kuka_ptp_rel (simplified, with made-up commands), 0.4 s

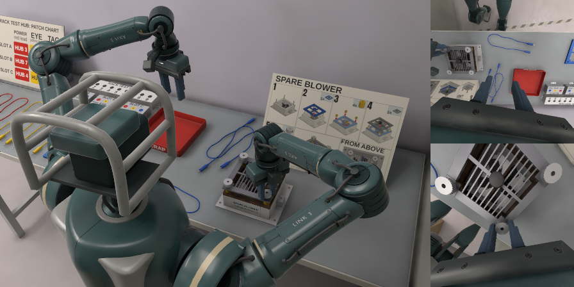R joints 113 29 -112 108 -73 74 7, 416 -90 110, 0 0 -100, 91 -42 0, 26. L joints 147 41 -117 95 -48 100 -132, 397 209 354, 1 -1 -100, 0 100 -1, 42. Torso joints 366. Base. Camera -224 -486 968, 56 50 -66, 62 -78 -7

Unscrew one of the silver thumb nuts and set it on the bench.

R: PTP_REL {A1 -3.20, A2 1.10, A3 3.71, A4 0.05, A5 -2.12, A6 2.83, A7 -43.72}
R: GRIP(17.9)
L: PTP_REL {A1 -0.02, A2 0.06, A3 -0.01, A4 0.18, A5 -0.04, A6 -0.11, A7 0.08}
SET_torso({t1 0.9})
